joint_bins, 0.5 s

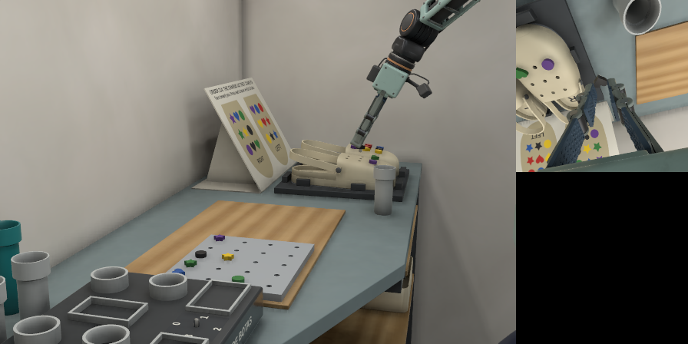R joints 23 4 -19 117 29 42 -60, 437 -246 161, 44 0 -90, 0 100 1, 21. Torso joints 233. Base. Camera 258 1241 401, 27 -94 -21, -96 -28 0

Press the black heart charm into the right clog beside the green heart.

166 164 116 98 162 149 63 17 128 128 128 128
